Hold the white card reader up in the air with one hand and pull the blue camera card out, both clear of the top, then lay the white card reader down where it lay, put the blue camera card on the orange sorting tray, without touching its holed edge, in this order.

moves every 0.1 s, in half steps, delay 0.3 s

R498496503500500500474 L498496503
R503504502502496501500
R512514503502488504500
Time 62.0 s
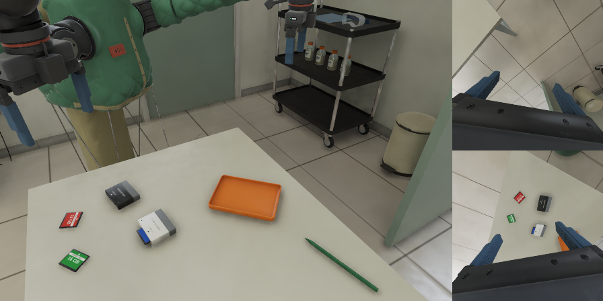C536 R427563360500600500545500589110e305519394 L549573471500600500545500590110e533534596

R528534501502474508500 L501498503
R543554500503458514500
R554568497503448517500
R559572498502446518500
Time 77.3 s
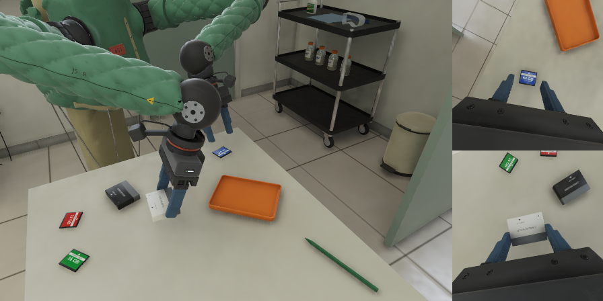C536 R465609357466593483456500590069e365520385 L494613424525592471426500433055e522541558

R499514504
R499504504498500499515 L499496504
hold
hold
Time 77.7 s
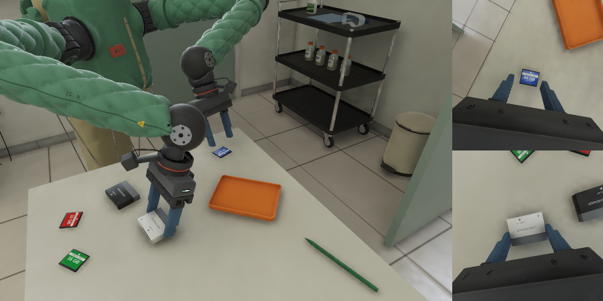C536 R462620355470593478440499580069e359524383 L494615424525593472426500433055e522543557

R499498502
hold
L499496502
hold
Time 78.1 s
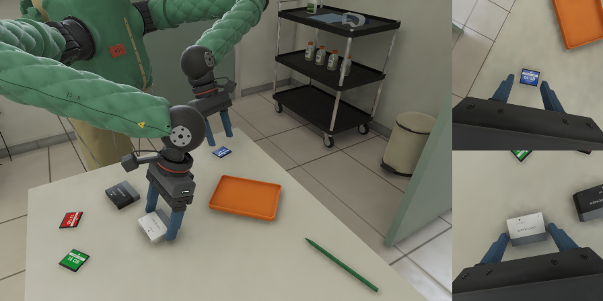C536 R462621355470593477440500580084e359525383 L494615424525593472426500433055e522543557

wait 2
R498486503 L497502498
R498472503 L497510493
R499448502e508496503 L494520494
R499430502e505492503 L495526497
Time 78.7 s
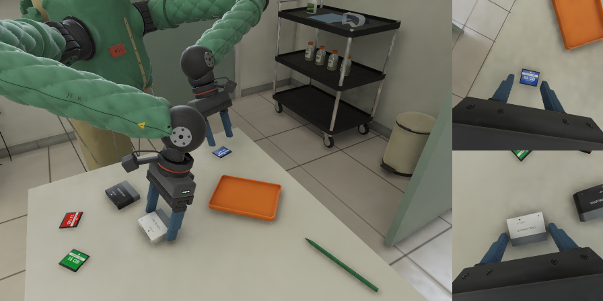C536 R462621355470593478440500580084e359525383 L494615424525593472426500433055e522543557

R498424503 L497522501
R499422504 L499514502
R499442504 L499506504
R499462502 L498502503
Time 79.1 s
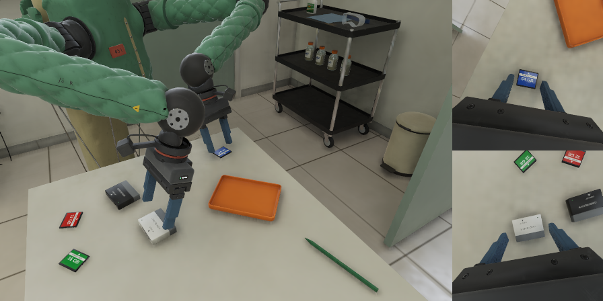C536 R462613355470593478440500580084e357523384 L493619422525593472426500433055e522546555

R499482502 L499500502
R499492502
hold
L499496504500500500460
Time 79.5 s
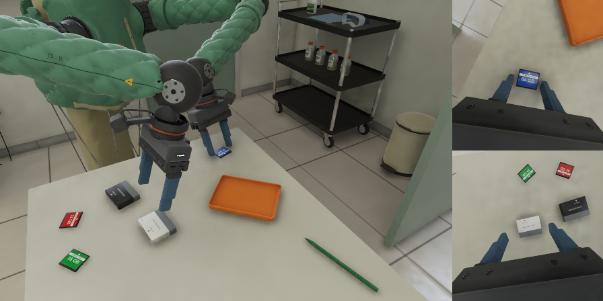C536 R462600355470593478440500580084e355519385 L493622422525593472426500433055e522547555

L499496504500500500460
L499496502500500500460
L499496502500500500490
L499496502500500500490
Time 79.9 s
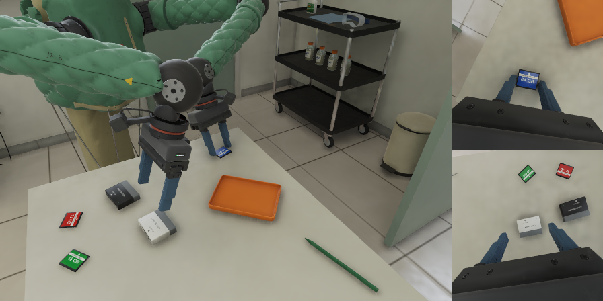C536 R462600355470593478440500580084e355518385 L493622422525593472426500433042e522547555

L501496503500500500490
hold
hold
L498498503
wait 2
R494494498 L499482502
R486492493 L500466500
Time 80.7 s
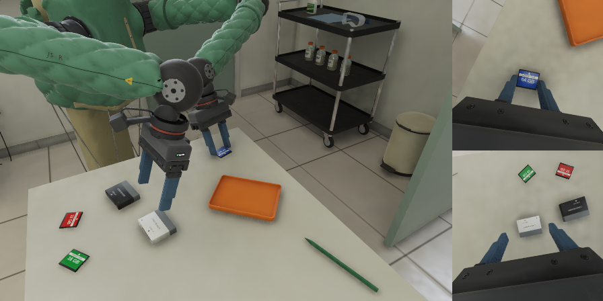C536 R462600355470593478440500580084e355518385 L493622422525593473426500433042e522547555

R474490485 L503442488
R464488479 L508430469
R459488475 L518446440
R462488475 L527476415
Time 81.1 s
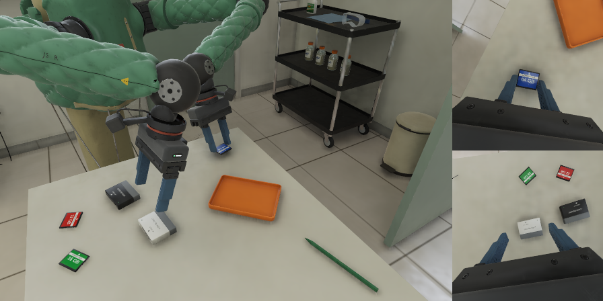C536 R460600354470593478440500580084e354519385 L493618422525593473426500433042e522546555

R472492481 L531492401
R483494489 L534494400
R492492497 L534494400
L531496405
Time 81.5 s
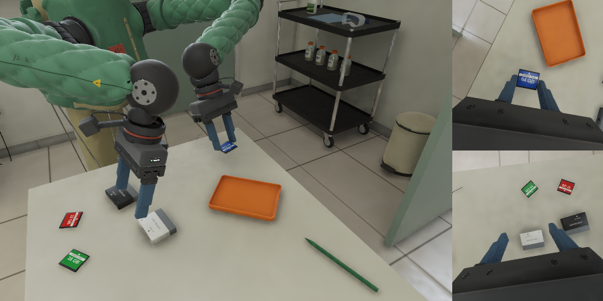C536 R453598349470593478440500580084e346521384 L497609410525593473426500433042e516544547

L528502410497500498500
L526510421
L517518449
L508520481
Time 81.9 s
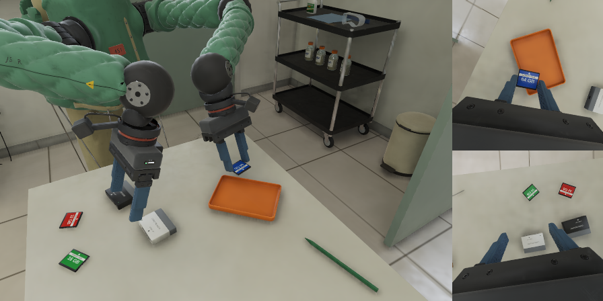C536 R451598347470593478440500580084e344521384 L505609386524593473426500433042e504549530

L503514499
L501506503
hold
hold
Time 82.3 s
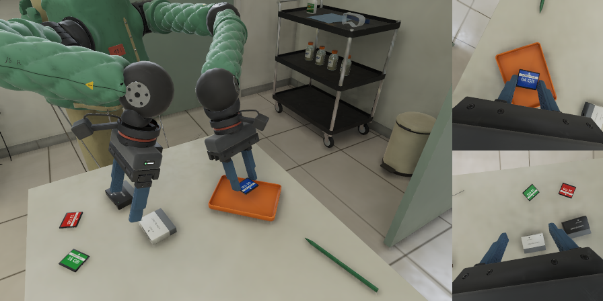C536 R451598347470593478440500580084e344521384 L508613376525593473426500433042e495554519

hold
R498496503
L499496504
hold
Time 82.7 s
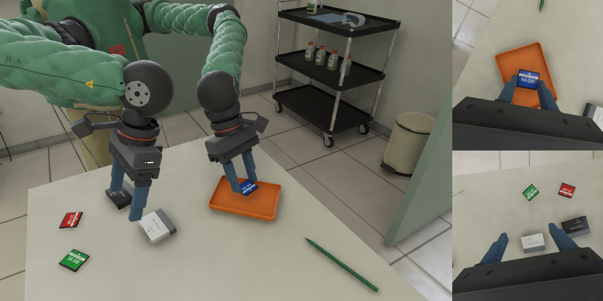C536 R450598347470593478441500580084e344521384 L508614376525593472426500433042e495555519

R499496504
R499496504 L499494504
hold
hold
hold
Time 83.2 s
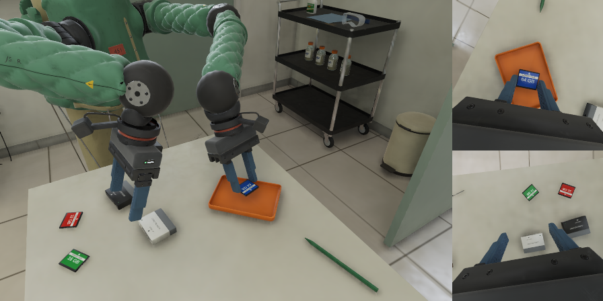C536 R451598347470593478440500580084e344521384 L508614376525593472426500433042e495555519

L498512503
L496528502
L496534502
L496526502
L496514502
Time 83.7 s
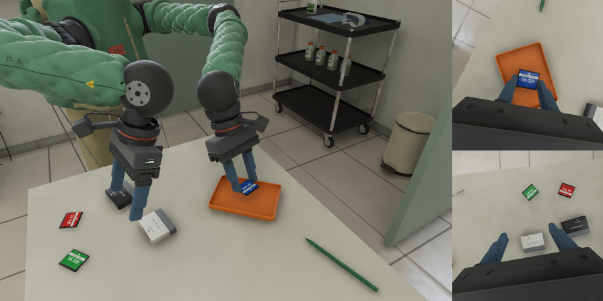C536 R451597347470593478440500580084e344521384 L508615376525593472426500433042e495556519

hold
hold
hold
hold
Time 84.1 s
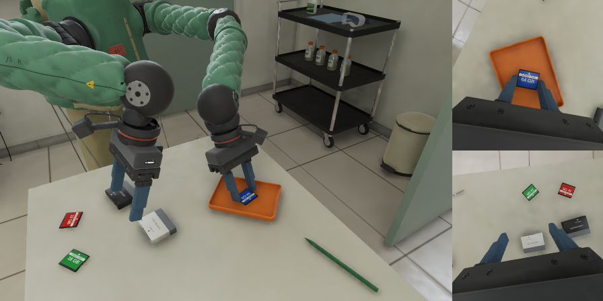C536 R451598347470593478440500580084e344521384 L508621376525593472426500433042e495559519

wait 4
L499498502500500500512
hold
hold
hold
L498492503
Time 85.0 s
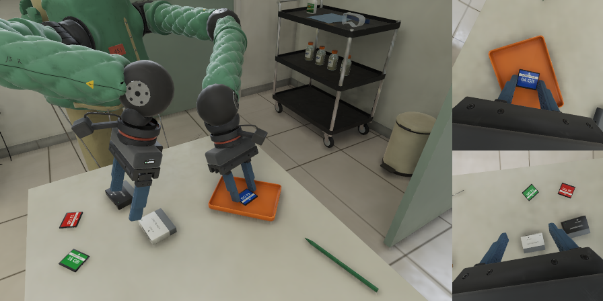C536 R451598347470593478440500580084e344521384 L508621376525593472426500433042e495559519

L498480503
L497458505
L493436510
L490420515
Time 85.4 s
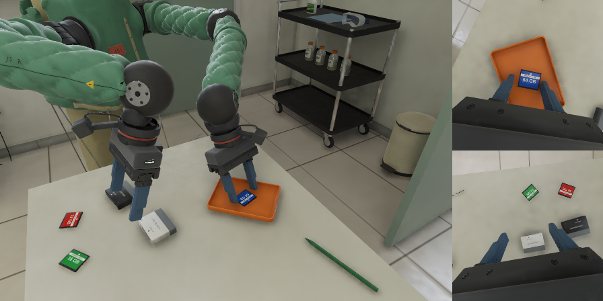C536 R451598347470593478440500580084e344521384 L507621376525593473426500433054e495559518

L488416518
L488430518
L488452514
L493474507
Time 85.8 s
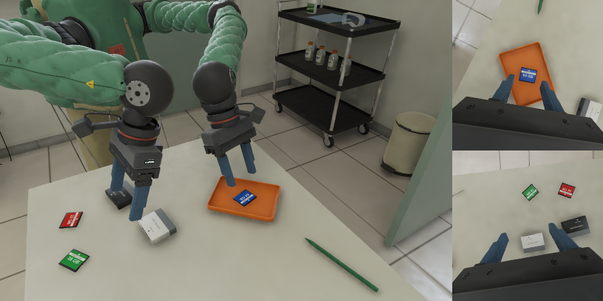C536 R451597347470593478440500580084e344521384 L506610377525593472426500433054e496552520

L498486503
hold
hold
hold
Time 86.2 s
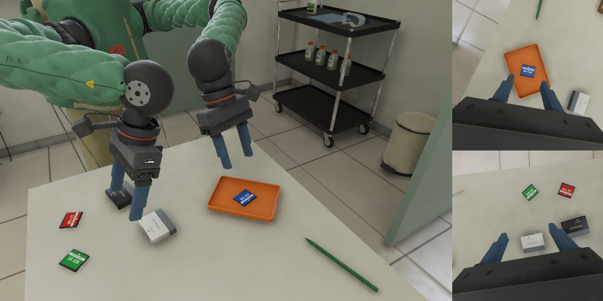C536 R451598347470593478440500580084e344521384 L504599379525593472426500433054e497546522

hold
hold
L498498503
hold
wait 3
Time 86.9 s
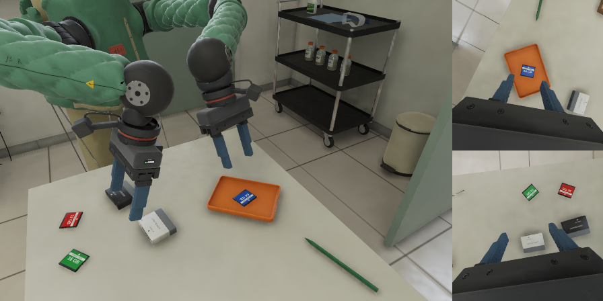C536 R451597347470593478440500580084e344521384 L504599379525593472426500433054e497546522

hold
hold
hold
hold
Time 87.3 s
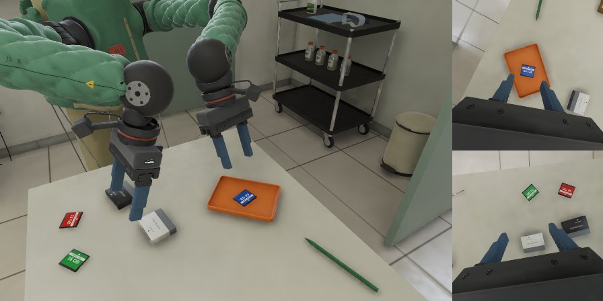C536 R451598347470593478440500580084e344521384 L504599379525593472426500433054e497546522

hold
hold
hold
hold
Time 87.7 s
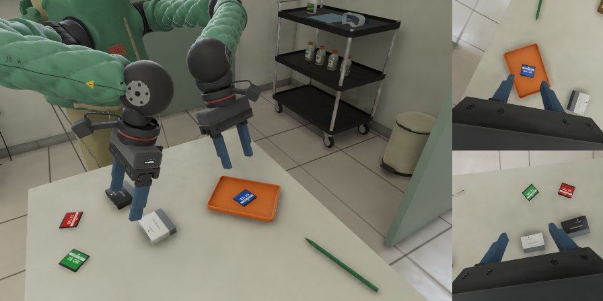C536 R451598347470593478440500580084e344521384 L504599379525593472426500433054e497546522

done
